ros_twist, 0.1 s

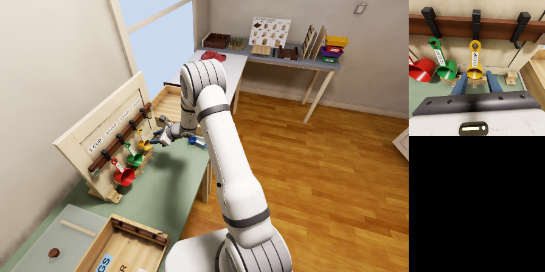R 665 227 177, 43 73 -53, 89 -45 11, 44. Base. Camera 2 131 838, 67 -17 -72, -24 -97 0

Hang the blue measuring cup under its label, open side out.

twist: {linear: {x: -0.003, y: -0.152, z: -0.042}, angular: {x: -0.65, y: -0.80, z: 1.31}}
gripper: {position: 0.044}
cmd_vel: {linear: {x: 0.000, y: 0.000}, angular: {z: 0.00}}
